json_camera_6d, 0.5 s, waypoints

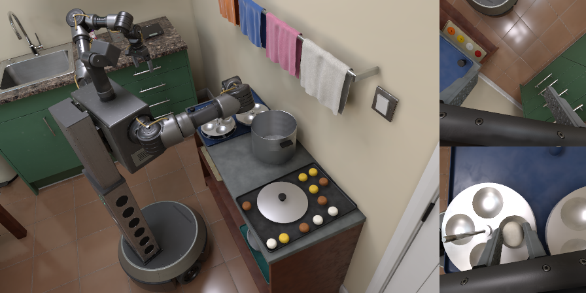R 36 -169 1766, -13 43 89, 81 -48 35, 34. L -423 -442 1793, 12 71 69, -79 -35 51, 110. Base. Camera 1184, -12 -71 -69
{"right": {"position": [0.036, -0.169, 1.766], "rotation": [-0.578, -0.767, 0.279, 0.805, -0.479, 0.349], "gripper": 0.034}, "left": {"position": [-0.423, -0.442, 1.793], "rotation": [-0.605, 0.605, -0.518, -0.787, -0.353, 0.506], "gripper": 0.110}, "base": [0.000, 0.000, 0.000]}

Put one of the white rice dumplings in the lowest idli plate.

{"right": {"position": [0.038, -0.155, 1.780], "rotation": [-0.578, -0.767, 0.279, 0.805, -0.479, 0.350], "gripper": 0.032}, "left": {"position": [-0.422, -0.442, 1.793], "rotation": [-0.605, 0.605, -0.518, -0.787, -0.353, 0.506], "gripper": 0.110}, "base": [0.000, 0.000, 0.000]}
